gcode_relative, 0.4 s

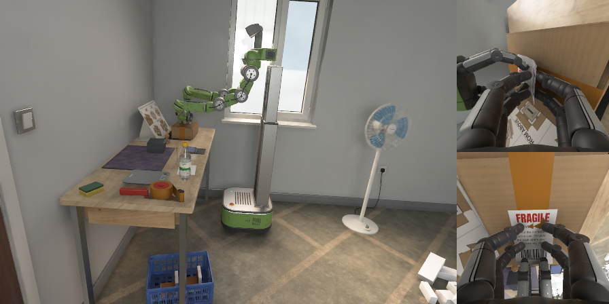R 583 -58 130, 2 25 -97, -100 7 -1, 27, tips 18 -21 147, 18 22 147, -18 22 147, -18 -22 147. L 586 2 141, -5 -76 -64, 4 64 -77, 3, tips 18 10 146, 18 -9 147, -18 -11 146, -18 9 146. Base. Camera 223 2213 657, -1 -95 -33, -100 -1 6

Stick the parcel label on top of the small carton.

T1 G91 G1 X0.0 Y-0.3 Z0.0 A0.0 B0.0 C0.0 S30.3
T2 G91 G1 X0.0 Y0.0 Z0.0 A0.0 B0.0 C0.0 S28.4
T2 M100 (thumb) -0.1 12.3 0.0
T2 M100 (index) 0.0 -5.5 0.0
T2 M100 (middle) 0.0 -5.3 1.0
T2 M100 (ring) 0.0 11.9 0.1
